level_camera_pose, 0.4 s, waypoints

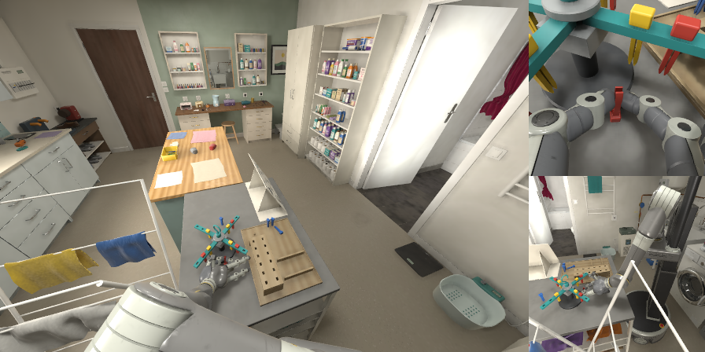R -192 824 452, 11 52 85, 99 3 -15, 1, tips 0 -13 175, 30 113 167, 0 12 177, -30 113 166. Base. Camera 1739, 0 58 81, 100 0 0
R452706363511552585599503485001t500500500i500500500m500500500r500500500 B500500500

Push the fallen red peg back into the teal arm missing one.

R451703356511552585599503485000t500515493i500489507m500476488r500487508
